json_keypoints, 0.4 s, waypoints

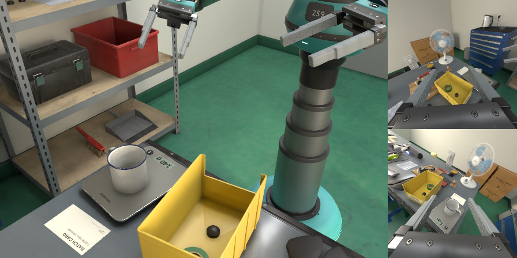R 418 -202 305, 82 37 -44, 50 -85 20, 80. L 425 121 388, 80 -52 -29, -56 -83 -3, 80. Camera 950 349 611, -62 -54 -57, -65 76 -1
{"right": {"points": [320.5, -247.4, 357.5, 393.6, -160.2, 294.7, 443.2, -244.7, 314.7]}, "left": {"points": [329.3, 184.2, 423.3, 397.4, 79.7, 386.8, 453.1, 162.8, 389.9]}}

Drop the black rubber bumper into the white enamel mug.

{"right": {"points": [352.8, -162.6, 361.0, 418.1, -88.8, 278.3, 458.6, -171.9, 288.3]}, "left": {"points": [329.4, 184.2, 423.3, 397.4, 79.6, 386.8, 453.1, 162.6, 390.0]}}
